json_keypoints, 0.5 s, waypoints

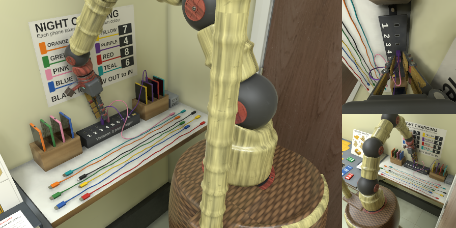R 670 -5 95, 4 -25 -97, 100 0 4, 24. Base. Camera -239 533 695, 60 -62 -51, -72 -70 0
{"arm": {"points": [664.8, 25.3, 211.2, 648.2, -5.3, 94.3, 692.0, -5.1, 96.3]}, "base": [0.0, 0.0, 0.000]}

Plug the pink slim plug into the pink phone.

{"arm": {"points": [629.6, -9.1, 302.1, 614.9, -40.1, 185.3, 654.8, -40.3, 187.2]}, "base": [0.5, -0.2, 0.000]}
